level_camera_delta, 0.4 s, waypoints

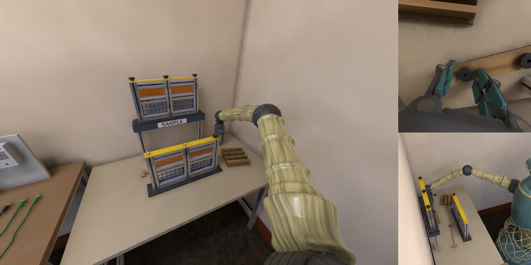R 168 641 968, 0 100 -1, -100 0 7, 48. Base. Head -31 30. Camera 679, 0 50 87, 100 0 0

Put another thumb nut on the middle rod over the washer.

R499506500501500499500 B500500500
